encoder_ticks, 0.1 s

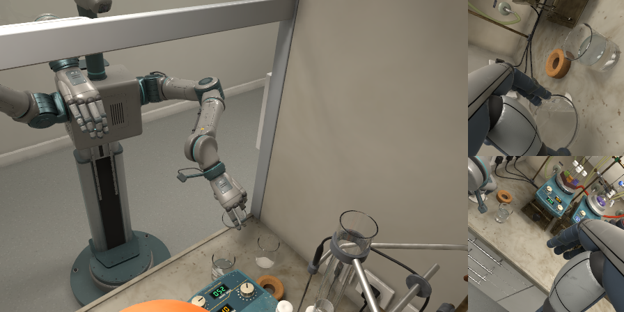R joints 151 44 74 91 -35 -105 69, 489 -141 1287, 0 0 -100, 98 18 0, 93, tips 15 -10 122, 21 103 119, 4 105 123, -13 105 119, -28 101 98. L joints 109 24 72 67 -88 -80 60, 727 153 1020, 7 37 -93, -100 9 -4, 66, tips 14 -7 122, 24 -87 123, 6 -88 123, -8 -29 65, -17 -31 56. Torso joints 767. Camera 1311 -324 1784, -64 50 -59, 56 82 8
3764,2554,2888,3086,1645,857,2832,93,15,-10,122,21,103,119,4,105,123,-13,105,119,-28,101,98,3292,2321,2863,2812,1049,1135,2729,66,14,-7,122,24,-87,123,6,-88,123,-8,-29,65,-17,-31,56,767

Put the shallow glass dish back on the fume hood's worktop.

3764,2554,2888,3086,1644,857,2832,93,15,-10,122,21,103,119,4,105,123,-13,105,119,-28,101,98,3301,2314,2831,2799,1082,1084,2878,51,14,-19,121,23,-82,123,6,-80,122,-8,-29,63,-16,-31,57,767
